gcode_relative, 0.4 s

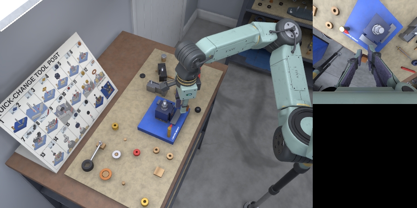R 606 3 126, 0 0 -100, 64 -77 0, 15. Base. Camera 421 551 906, 28 -53 -80, -87 -48 1

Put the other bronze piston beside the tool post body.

G91 G1 X23.7 Y-15.3 Z10.8 A-0.1 B-0.2 C-33.0 S11.5
